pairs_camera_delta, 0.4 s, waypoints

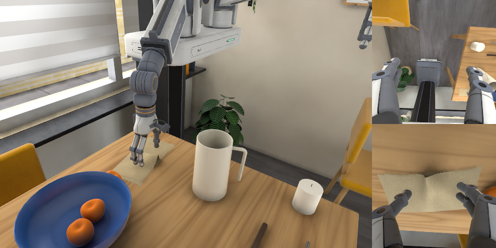R -127 94 793, -4 87 50, -43 43 -79, 90, tips 0 -54 146, 12 53 147, -12 53 147. L 525 -248 696, -3 86 50, -57 40 -72, 126, tips 0 75 145, 12 -74 147, -12 -74 147. Camera 1243, 3 -87 -50

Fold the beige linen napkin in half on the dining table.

R: position x=+0 y=+2 z=+0 rotation rx=-0.1 ry=+0.0 rz=+0.0 grip=+2 thumb thumb_x=+0 thumb_y=-1 thumb_z=+0 index index_x=+0 index_y=+1 index_z=+0 middle middle_x=+0 middle_y=+1 middle_z=+0 | L: position x=+0 y=+2 z=+1 rotation rx=-0.1 ry=+0.0 rz=+0.0
